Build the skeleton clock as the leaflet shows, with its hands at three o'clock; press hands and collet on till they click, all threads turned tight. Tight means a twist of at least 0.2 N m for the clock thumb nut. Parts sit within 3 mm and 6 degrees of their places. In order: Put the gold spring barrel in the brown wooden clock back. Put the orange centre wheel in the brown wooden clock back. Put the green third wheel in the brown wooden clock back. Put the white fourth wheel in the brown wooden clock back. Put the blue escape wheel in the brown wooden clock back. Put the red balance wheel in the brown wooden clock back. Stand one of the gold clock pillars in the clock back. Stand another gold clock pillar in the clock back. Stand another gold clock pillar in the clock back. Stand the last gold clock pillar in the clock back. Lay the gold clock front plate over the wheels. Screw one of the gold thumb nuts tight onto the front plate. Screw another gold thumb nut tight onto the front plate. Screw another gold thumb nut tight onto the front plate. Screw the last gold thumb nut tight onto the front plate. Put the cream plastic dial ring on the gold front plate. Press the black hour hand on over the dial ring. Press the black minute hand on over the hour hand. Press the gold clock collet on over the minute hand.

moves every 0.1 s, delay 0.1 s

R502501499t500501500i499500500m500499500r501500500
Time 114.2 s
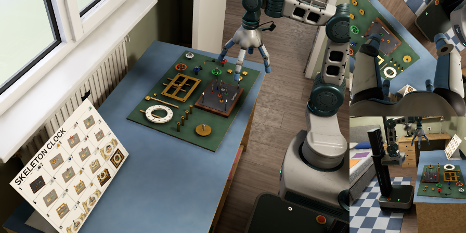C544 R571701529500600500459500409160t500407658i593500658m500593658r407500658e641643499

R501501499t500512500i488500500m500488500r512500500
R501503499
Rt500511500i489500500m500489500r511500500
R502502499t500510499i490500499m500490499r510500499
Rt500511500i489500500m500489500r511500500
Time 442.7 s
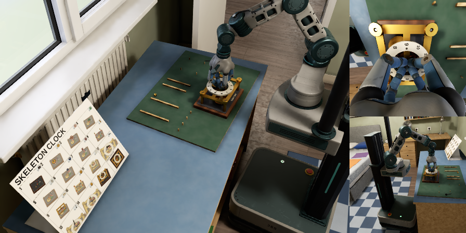C544 R556760571499600501470499595007t500487655i511500654m500513656r483500658e621656570

R504508500
R504504500
R504501500499501500500
R504498499
R504498499
hold
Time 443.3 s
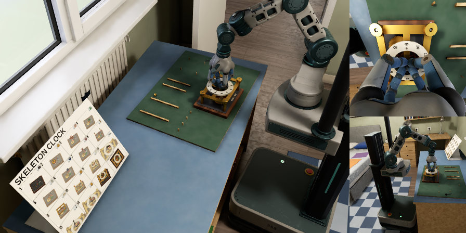C544 R556760571499600500471500596008t500487656i511500655m500514656r483500658e622656570

hold
Rt500511494i484500491m500482490r520500489
Rt500499500i500500499m500499500r499500500
Rt500498500i502500500m500502500r498500500
Rt500496500i504500500m500504500r496500500
Rt500492500i508500500m500508499r493500499
Rt500490501i511500501m500509500
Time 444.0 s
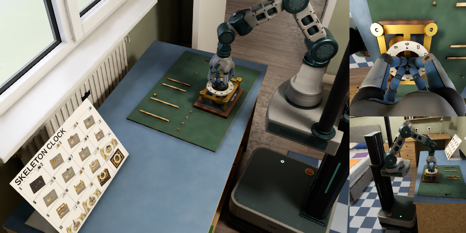C544 R556759571499600500471500596015t500484656i515500656m500518657r479500658e622655570

Rt500493501m500507500r496500500
Ri505500502m500503501r499500500
Ri502500501
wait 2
R501497500t500502499i496500498m500495498r505500498
R501492500t500511495i482500492m500481491r519500491
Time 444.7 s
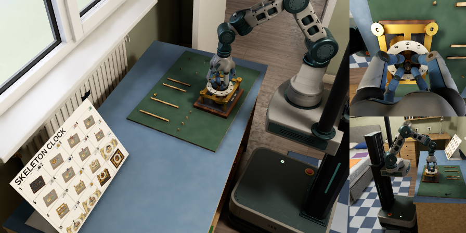C544 R557759571500600500471500596030t500475657i525500657m500525658r475500657e622655570

R501484499t500503499i494500498m500493497r507500497
R501478500500498500500t500512494i481500490m500480489r519500490
R502477504500492499500t500497502i503500502m500503502r497500502
R501480509500485499500t500508496i488500494m500489494r511500494e495503507
R500489516500482500500t500495503i504500503m500504503r495500503
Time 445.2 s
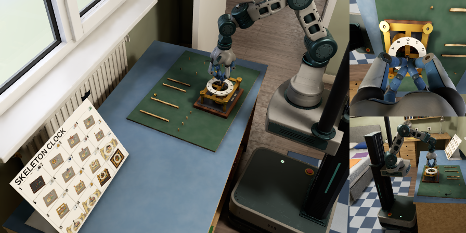C544 R557749573500600500463500593009t500484654i512500652m500512652r488500652e625652571

R501499522501481500500t500506497i490500495m500490495r509500495
R501506526501481500500t500495503i505500503m500505503r494500504
R501508526500481500500t500503499i494500497m500493497r506500498
R501508526500481500500t500495503i505500503m500504503r495500504
R500508526500480500500t500502499i495500498m500495498r505500498
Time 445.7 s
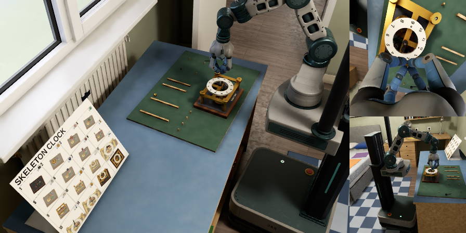C544 R556749585500600500433500575008t500485654i511500653m500512653r488500653e625653575

R500508525500480500500t500494503i510500504m500509504r491500504
R501508525500481500500i508500504
R501508525501481501500i509500504
R500508525501481501500
R500508525501481500500t500500501r498500501
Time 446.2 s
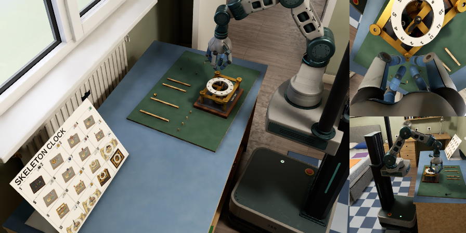C544 R555753599500600500411500546022t500479657i520500657m500520657r480500657e622655581

R500508525500481500500e483517517
R501508525500481500500
R502508526500481500500
R500508526501481501500
R500508525501481501500
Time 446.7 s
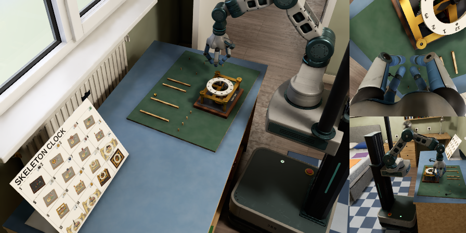C544 R555757613500600499401501513022t500479658i521500657m500520657r479500657e619659587

R501507524501480500500
R501508525500480500500
R500508526500481500500
R501508525500481501500
R500508524501481501500
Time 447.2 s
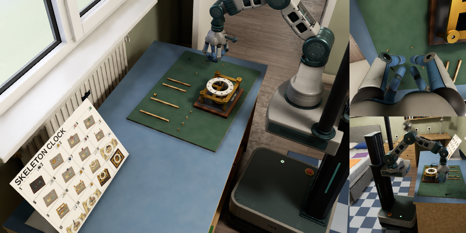C544 R554761627500600499403500477022t500479658i521500657m500520657r479500657e616664594

R501508525501481500500
R501508525501481500500
R500508525500481500500
R501508525500481501500e484523521
R500508524501481501500e484524519
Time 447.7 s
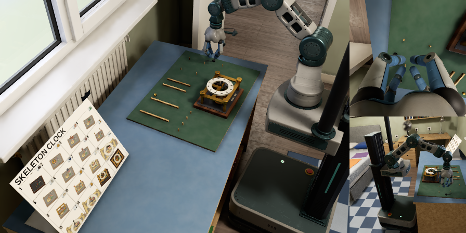C544 R554765641500600499417500444022t500479658i521500657m500520657r479500657e613669602

R502509522501482500500
R501510518501484500500
R501509511501488500500
R501507504501493501500
R501505500500497501500
